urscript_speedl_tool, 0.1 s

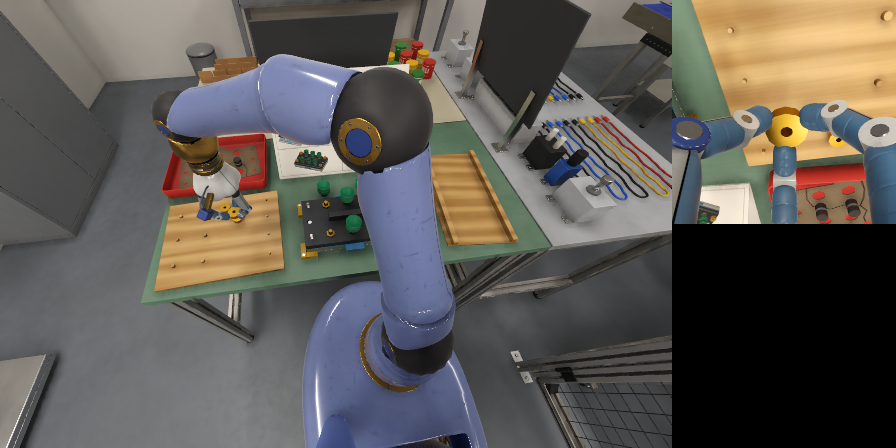R -241 494 352, -1 100 1, -89 -1 46, 23, tips 0 -18 146, 18 10 146, -17 10 146. Base. Head -9 57. Camera 635, 0 84 54, 100 0 0

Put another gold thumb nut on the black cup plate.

speedl(in_tool([-0.036, -0.085, 0.002, -0.04, 0.02, -1.21]), a=5)
rq_move(240)
set_thumb([0.000, 0.000, 0.000])
set_index([0.000, 0.000, 0.000])
set_middle([0.000, 0.000, 0.000])
set_base([0.000, 0.000, 0.00])
set_head([0.00, 0.00])
